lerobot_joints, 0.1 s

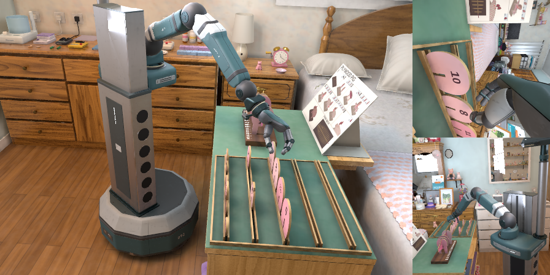R joints 92 56 77 -9 -61, 6 -766 128, -55 -49 -68, 67 -75 0, 25, tips 15 27 124, 21 67 125, 4 67 126. Torso joints 591. Base. Camera -863 -1262 706, 63 60 -49, 70 -71 3
{"j1.pos": 92.4, "j2.pos": 55.9, "j3.pos": 76.7, "j4.pos": -9.5, "j5.pos": -60.9, "grip.pos": 26, "thumb_x.pos": 15.0, "thumb_y.pos": 27.2, "thumb_z.pos": 124.2, "index_x.pos": 21.1, "index_y.pos": 66.8, "index_z.pos": 125.4, "middle_x.pos": 4.4, "middle_y.pos": 66.5, "middle_z.pos": 125.6, "t1.pos": 591.3, "forward.pos": 0.0, "left.pos": 0.0, "turn_left.pos": 0.0}

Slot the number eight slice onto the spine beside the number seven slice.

{"j1.pos": 92.5, "j2.pos": 57.7, "j3.pos": 75.8, "j4.pos": -10.4, "j5.pos": -60.5, "grip.pos": 15, "thumb_x.pos": 15.0, "thumb_y.pos": 32.2, "thumb_z.pos": 124.2, "index_x.pos": 21.1, "index_y.pos": 61.8, "index_z.pos": 125.4, "middle_x.pos": 4.4, "middle_y.pos": 60.5, "middle_z.pos": 125.6, "t1.pos": 591.3, "forward.pos": 0.0, "left.pos": 0.0, "turn_left.pos": 0.0}
